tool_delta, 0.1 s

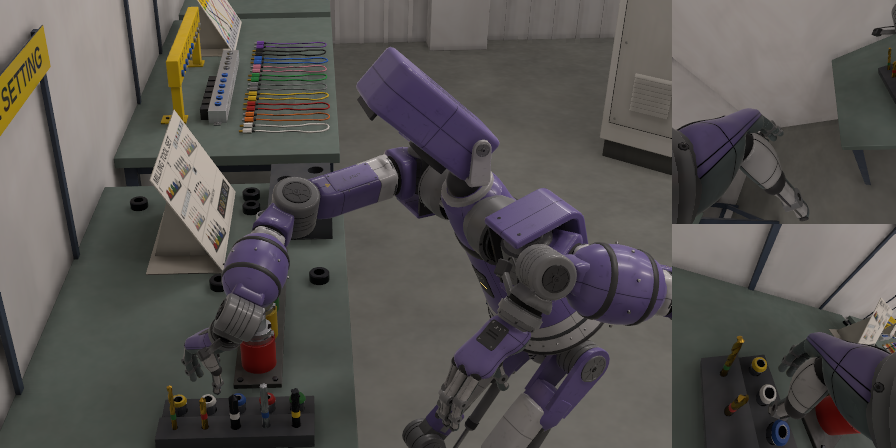R -267 1124 1337, 1 100 0, -71 0 71, 47, tips 15 16 125, 23 77 126, 6 78 126, -10 40 66. L 193 895 1017, 0 100 0, 83 0 55, 96, tips 15 12 123, 21 -106 124, 4 -106 125, -13 -107 122. Base. Camera 1217, -1 50 86, 100 1 0

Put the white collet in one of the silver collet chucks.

R500500509500501499501t500500500i500500500m500500500r500500500 L500500500500500500500 B500500500
